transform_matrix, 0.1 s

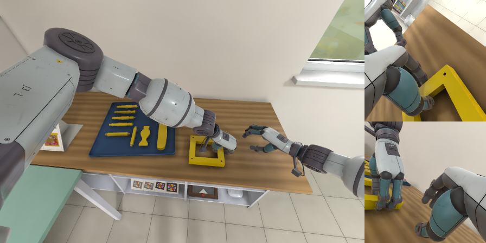R 664 -276 84, 37 50 -78, 59 52 62, 46, tips 22 25 153, 30 91 154, 5 91 154. L 631 -141 30, 24 4 -97, -1 100 4, 23, tips 22 -35 153, 29 -77 155, 6 -78 154. Base. Head 6 46. Camera 186 8 683, 69 7 -72, 10 -99 0
right matrix: -0.717 0.589 0.374 0.664 0.690 0.521 0.502 -0.276 0.101 0.618 -0.780 0.084; gripper: 0.046; thumb: 0.022 0.025 0.153; index: 0.030 0.091 0.154; middle: 0.005 0.091 0.154
left matrix: -0.971 -0.010 0.237 0.631 0.000 0.999 0.043 -0.141 -0.237 0.042 -0.971 0.030; gripper: 0.023; thumb: 0.022 -0.035 0.153; index: 0.029 -0.077 0.155; middle: 0.006 -0.078 0.154
base: 0.000 0.000 0.000
head: 0.105 0.803

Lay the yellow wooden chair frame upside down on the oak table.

right matrix: -0.717 0.588 0.374 0.663 0.690 0.521 0.502 -0.275 0.101 0.618 -0.780 0.084; thumb: 0.021 0.025 0.153; middle: 0.005 0.090 0.154
left matrix: -0.972 -0.011 0.237 0.630 0.003 0.998 0.057 -0.140 -0.237 0.056 -0.970 0.026; gripper: 0.008; thumb: 0.024 -0.067 0.141; index: 0.029 -0.055 0.146; middle: 0.006 -0.070 0.151
